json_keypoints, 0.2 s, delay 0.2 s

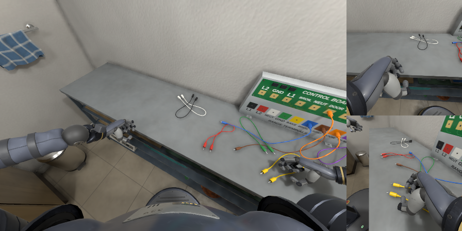R 220 -487 43, -19 53 -82, 94 34 0, 14, tips 17 27 106, 17 67 108, 7 44 75, -10 40 66, -22 39 60. L 411 182 90, -10 -56 -82, -98 18 0, 13, tips 17 -27 107, 17 -67 107, 7 -44 74, -10 -40 66, -22 -39 60. Base. Head -2 52. Camera 125 -3 596, 62 -2 -79, -3 -100 0
{"right": {"points": [243.1, -551.3, 141.9, 204.4, -492.9, 43.0, 236.2, -481.5, 43.1], "thumb": [17.1, 26.8, 106.1], "index": [17.2, 67.5, 107.7], "middle": [6.6, 43.7, 74.6], "ring": [-10.1, 40.1, 65.7], "little": [-21.7, 38.8, 59.6]}, "left": {"points": [423.5, 249.9, 188.6, 395.2, 185.0, 90.3, 427.7, 179.2, 90.3], "thumb": [16.8, -27.3, 106.7], "index": [17.3, -67.1, 107.2], "middle": [6.5, -43.6, 74.0], "ring": [-10.0, -40.2, 66.2], "little": [-21.6, -39.2, 59.7]}, "base": [0.0, 0.0, 0.000], "head": [-0.033, 0.903]}

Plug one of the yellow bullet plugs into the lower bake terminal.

{"right": {"points": [230.5, -532.4, 120.0, 191.3, -473.5, 21.6, 223.0, -461.8, 21.8], "thumb": [16.9, 26.4, 105.9], "index": [17.4, 66.6, 108.2], "middle": [6.6, 43.8, 74.7], "ring": [-10.2, 40.1, 65.6], "little": [-21.1, 38.9, 59.1]}, "left": {"points": [423.5, 250.0, 188.5, 395.0, 185.1, 90.3, 427.9, 179.2, 90.3], "thumb": [16.8, -27.4, 106.7], "index": [18.0, -67.4, 107.3], "middle": [6.5, -43.6, 74.2], "ring": [-10.1, -40.4, 66.2], "little": [-21.2, -39.3, 59.2]}}
